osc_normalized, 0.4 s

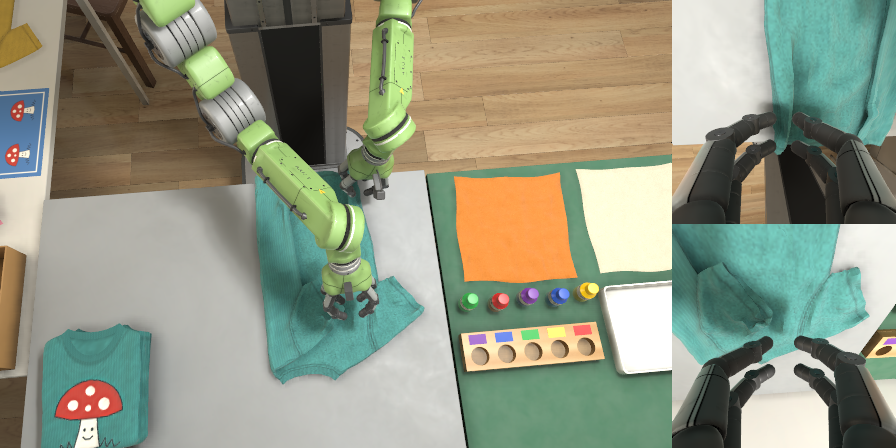R 544 74 98, 38 7 -92, -3 100 7, 23, tips 19 -19 147, 18 19 146, -18 19 147, -18 -19 147. L 271 122 76, 2 -18 -98, 3 -98 18, 17, tips 19 17 147, 18 -17 146, -18 -17 147, -18 17 146. Base. Camera 725 21 1179, -32 3 -95, 10 99 0

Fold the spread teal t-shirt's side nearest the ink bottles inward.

[0.080, 0.431, -0.039, 0.016, -0.051, 0.012, 0.64, 0.000, 0.000, 0.000, 0.000, 0.000, 0.000, 0.000, 0.000, 0.000, 0.000, 0.000, 0.000, -0.106, -0.015, -0.048, -0.067, 0.003, 0.008, 0.73, 0.000, 0.000, 0.000, 0.000, 0.000, 0.000, 0.000, 0.000, 0.000, 0.000, 0.000, 0.000, 0.000, 0.000, 0.000]
